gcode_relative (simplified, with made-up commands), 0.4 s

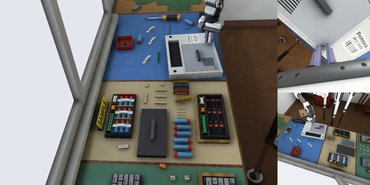R 555 166 822, 1 0 -100, 96 28 1, 15. Base. Camera -135 1232 1679, 56 -46 -69, -69 -72 -8

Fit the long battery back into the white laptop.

G91 G1 X8.5 Y-10.8 Z3.6 A0.0 B0.1 C1.5 S54.8
